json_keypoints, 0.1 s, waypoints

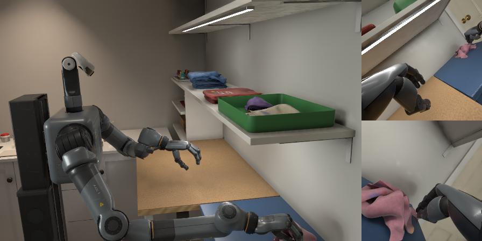R 737 -468 872, 61 -20 -77, 73 -25 64, 0, tips 15 42 124, 24 50 125, 6 50 125, -13 48 121. L 506 18 969, 48 -12 -87, -84 23 -49, 40, tips 17 -19 123, 26 -75 125, 6 -75 124, -15 -75 121. Base. Camera 289 -1305 1463, 13 97 -22, 99 -14 -4
{"right": {"points": [664.3, -443.8, 964.1, 729.8, -465.1, 865.3, 744.4, -470.0, 878.0], "thumb": [15.4, 42.4, 123.9], "index": [23.7, 50.0, 124.7], "middle": [5.6, 49.5, 125.1], "ring": [-12.6, 47.9, 121.3]}, "left": {"points": [448.9, 31.7, 1073.5, 481.1, 24.7, 954.4, 531.1, 10.9, 983.6], "thumb": [16.8, -19.0, 123.2], "index": [26.1, -74.9, 124.7], "middle": [5.6, -75.0, 124.4], "ring": [-15.1, -75.1, 121.2]}, "base": [0.0, 0.0, 0.000]}

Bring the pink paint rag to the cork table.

{"right": {"points": [664.2, -444.7, 963.3, 725.0, -464.3, 860.4, 749.0, -472.5, 881.4], "thumb": [17.0, 29.4, 123.4], "index": [25.2, 66.7, 125.2], "middle": [5.6, 66.2, 124.6], "ring": [-14.7, 68.0, 122.4]}, "left": {"points": [449.0, 31.3, 1073.5, 481.1, 24.3, 954.3, 531.3, 10.5, 983.6], "thumb": [16.9, -18.7, 123.2], "index": [26.3, -74.9, 124.7], "middle": [5.6, -75.1, 124.4], "ring": [-15.4, -75.2, 121.2]}, "base": [-0.1, 0.0, 0.001]}
